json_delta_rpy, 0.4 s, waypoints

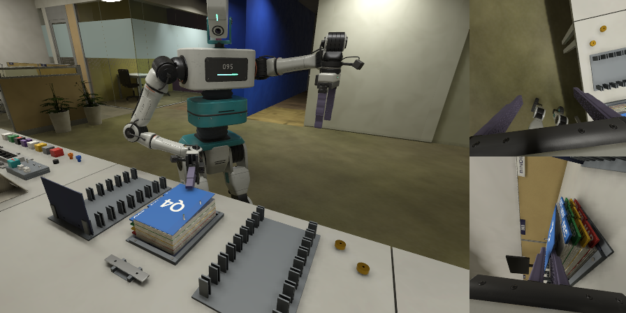R 414 -284 94, 90 -42 -9, -8 3 -100, 12. L 520 200 301, 0 0 -100, 49 -87 0, 128. Base. Camera 1130 -510 512, -81 45 -38, 48 87 1

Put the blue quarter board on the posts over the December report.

{"right": {"position": {"x": -24.6, "y": 6.3, "z": 1.7}, "rotation": {"roll": 0.5, "pitch": -0.7, "yaw": 7.8}}, "base": {"forward": -0.1, "left": 0.0, "turn_left": 0.0}}
